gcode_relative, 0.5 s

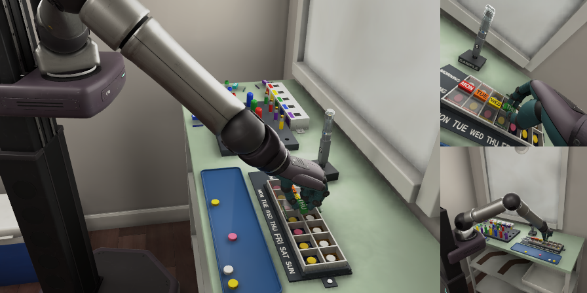R 612 -233 61, 10 7 -99, 97 21 11, 12, tips 15 32 124, 24 59 125, 6 60 125, -10 42 58, -22 41 52. Base. Camera 494 -868 571, -7 86 -51, 100 8 -1

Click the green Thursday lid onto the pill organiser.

G91 G1 X-1.9 Y-0.8 Z-7.6 A-1.3 B5.0 C0.4 S0.0
